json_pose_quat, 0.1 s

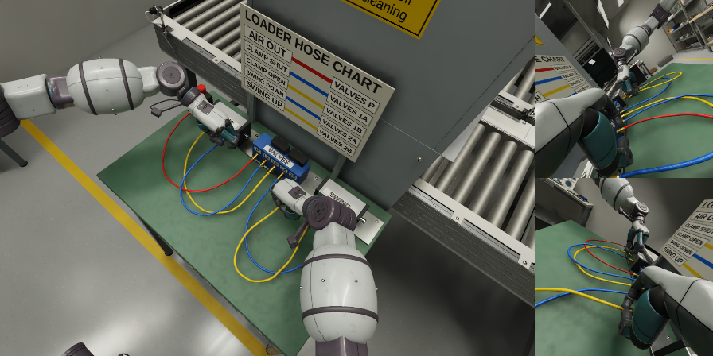R 823 -133 903, 7 16 -98, 31 94 17, 0, tips 24 49 133, 28 64 134, 9 54 80. L 856 119 940, 13 -38 -92, -11 91 -39, 9, tips 24 -37 134, 26 -79 135, 9 -54 93. Base. Camera 461 -324 1746, 42 29 -86, 65 -76 6
{"right": {"position": [0.823, -0.133, 0.903], "rotation": [0.024, 0.157, 0.984, 0.084], "gripper": 0.000, "thumb": [0.024, 0.049, 0.133], "index": [0.028, 0.064, 0.134], "middle": [0.009, 0.054, 0.080]}, "left": {"position": [0.856, 0.119, 0.940], "rotation": [0.051, -0.067, 0.976, -0.199], "gripper": 0.009, "thumb": [0.024, -0.037, 0.134], "index": [0.026, -0.079, 0.135], "middle": [0.009, -0.054, 0.093]}, "base": [0.000, 0.000, 0.000]}

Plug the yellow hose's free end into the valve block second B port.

{"right": {"position": [0.828, -0.121, 0.923], "rotation": [0.037, 0.109, 0.983, 0.145], "thumb": [0.026, 0.062, 0.126], "index": [0.030, 0.052, 0.127], "middle": [0.009, 0.056, 0.078]}, "left": {"position": [0.856, 0.119, 0.939], "thumb": [0.025, -0.038, 0.133]}}
